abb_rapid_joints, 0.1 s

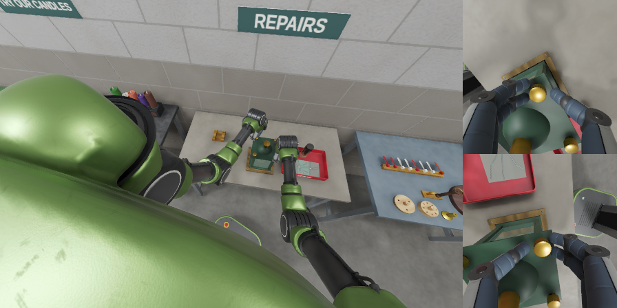R joints -29 22 72 -7 -59 -168, 593 46 200, -7 -2 -100, -95 -31 7, 28, tips 0 -23 145, 12 22 146, -12 22 147. L joints 0 22 73 7 -59 167, 657 212 201, -7 1 -100, 98 -19 -7, 29, tips 0 24 146, 12 -22 147, -12 -22 146. Torso joints 831. Base. Camera 90 37 1018, 40 26 -88, 54 -84 0
T_ROB_R: MoveAbsJ [-28.5,22.4,72.0,-7.0,-59.1,-167.8], vmax, fine, tool0;
T_ROB_R: g_MoveTo 27.7;
T_ROB_R: Set_thumb [0.0,-22.9,145.0];
T_ROB_R: Set_index [11.5,21.7,146.1];
T_ROB_R: Set_middle [-11.5,22.1,146.7];
T_ROB_L: MoveAbsJ [0.1,21.9,72.9,7.4,-59.3,167.4], vmax, fine, tool0;
T_ROB_L: g_MoveTo 28.6;
T_ROB_L: Set_thumb [0.0,23.6,145.6];
T_ROB_L: Set_index [11.5,-22.3,146.7];
T_ROB_L: Set_middle [-11.5,-21.9,146.5];
Set_torso [830.9];
Set_base [0.0,0.0,0.0];

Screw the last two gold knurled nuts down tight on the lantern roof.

T_ROB_R: MoveAbsJ [-28.5,22.4,72.0,-7.0,-59.1,-167.7], vmax, fine, tool0;
T_ROB_R: g_MoveTo 26.6;
T_ROB_R: Set_thumb [0.0,-22.3,145.4];
T_ROB_R: Set_index [11.5,20.3,146.6];
T_ROB_R: Set_middle [-11.5,19.7,146.7];
T_ROB_L: MoveAbsJ [0.0,22.0,72.9,7.4,-59.5,167.6], vmax, fine, tool0;
T_ROB_L: g_MoveTo 26.8;
T_ROB_L: Set_thumb [0.0,20.9,145.6];
T_ROB_L: Set_index [11.5,-20.4,146.7];
T_ROB_L: Set_middle [-11.5,-20.0,146.5];
Set_base [0.1,0.0,0.0];
